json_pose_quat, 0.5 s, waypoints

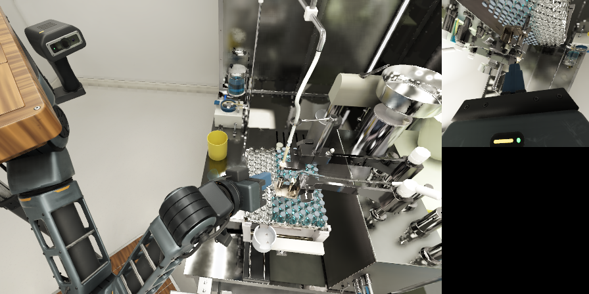R 656 -336 1240, 89 4 -46, -29 82 -49, 0. Camera 399 -500 1686, 41 51 -76, 78 -62 0
{"arm": {"position": [0.656, -0.336, 1.240], "rotation": [0.501, -0.264, 0.812, -0.139], "gripper": 0.000}}

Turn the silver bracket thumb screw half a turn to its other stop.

{"arm": {"position": [0.674, -0.349, 1.216], "rotation": [0.475, -0.450, 0.683, -0.325]}}
